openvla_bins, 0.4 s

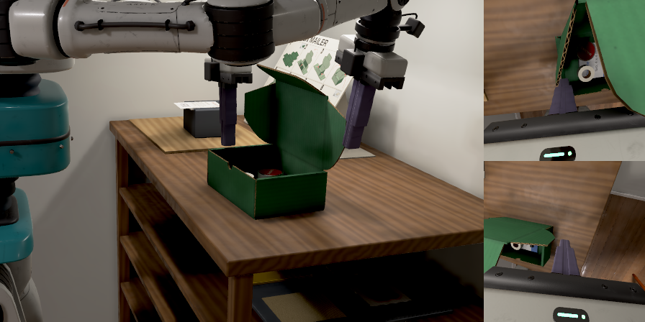R 187 -35 1145, -13 88 45, 42 46 -78, 0. L -28 -44 1379, 0 98 19, 44 17 -88, 0. Base. Camera 430, 3 -96 -27

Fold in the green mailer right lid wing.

129 127 130 128 127 127 0 128 141 131 128 128 128 0 128 128 128
